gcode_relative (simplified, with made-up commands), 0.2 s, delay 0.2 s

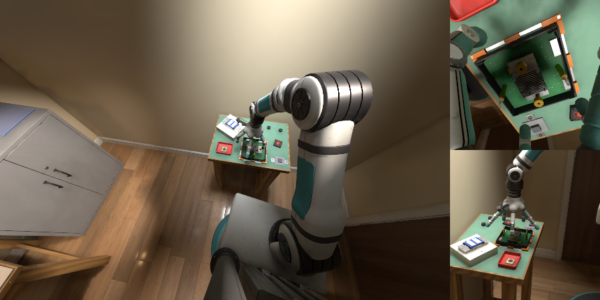R 528 219 98, 1 0 -100, 35 -94 0, 142, tips 0 -77 147, 113 -37 129, 47 65 147, -47 65 147, -111 -36 131. Camera 6 209 834, 48 16 -86, 31 -95 0

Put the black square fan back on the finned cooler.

G91 G1 X8.6 Y-16.0 Z-2.3 A-0.3 B0.0 C3.7 S116.6
M100 (thumb) 0.0 4.1 0.1
M100 (middle) -3.6 -4.9 -0.1
M100 (ring) 4.1 -5.3 -0.1
